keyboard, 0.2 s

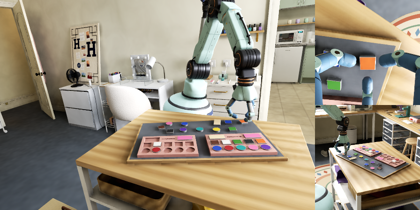R 335 354 755, 0 100 0, 89 0 -45, 40, tips 0 -28 133, 24 14 133, -24 14 133. Base. Camera 384, -3 33 94, 100 9 0

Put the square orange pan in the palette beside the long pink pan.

> f7 x1
